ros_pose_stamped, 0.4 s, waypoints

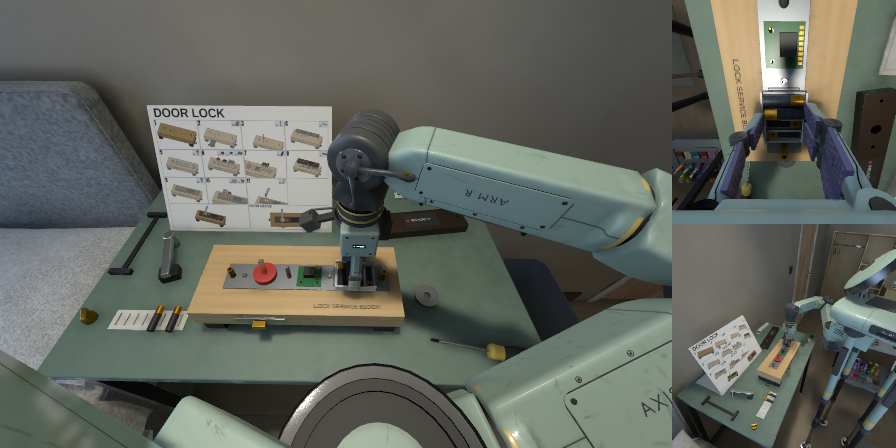R 486 98 121, 0 0 -100, 94 35 0, 49. Base. Head 22 48. Camera 229 29 534, 62 25 -74, 37 -93 0
pose: {position: {x: 0.4864, y: 0.0977, z: 0.1209}, orientation: {x: 0.569, y: 0.822, z: 0.000, w: 0.001}}
gripper: {position: 0.0487}
base: {forward: 0.0000, left: 0.0000, turn_left: 0.000}
head: {pan: 0.383, tilt: 0.839}

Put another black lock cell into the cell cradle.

pose: {position: {x: 0.4864, y: 0.0976, z: 0.1208}, orientation: {x: 0.572, y: 0.821, z: 0.000, w: 0.001}}
gripper: {position: 0.0589}
base: {forward: -0.0001, left: -0.0001, turn_left: 0.000}
head: {pan: 0.380, tilt: 0.838}
